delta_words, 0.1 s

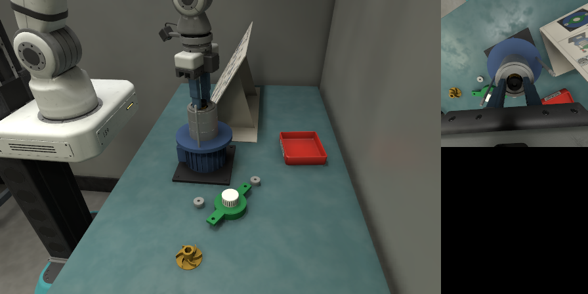R -56 295 623, 0 100 0, 48 0 88, 31. Base. Camera 491, -2 57 82, 100 3 0

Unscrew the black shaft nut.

R up 1 cw 30 B500500500
